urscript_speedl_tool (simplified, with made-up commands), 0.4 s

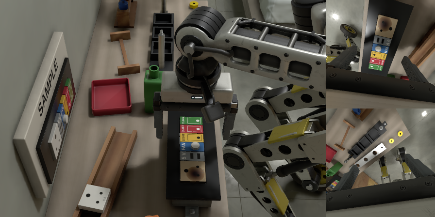R 58 362 940, 0 100 0, 48 0 88, 110. L 57 535 476, 0 100 0, -100 0 3, 108. Base. Camera 627, 0 71 71, 100 -1 0

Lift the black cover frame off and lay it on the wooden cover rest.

right: speedl(in_tool([0.000, 0.000, 0.000, 0.00, 0.00, 0.00]), a=5)
right: rq_move(0)
left: speedl(in_tool([0.006, -0.003, 0.085, 0.00, 0.00, 0.00]), a=5)
left: rq_move(6)
set_base([0.000, 0.000, 0.000])
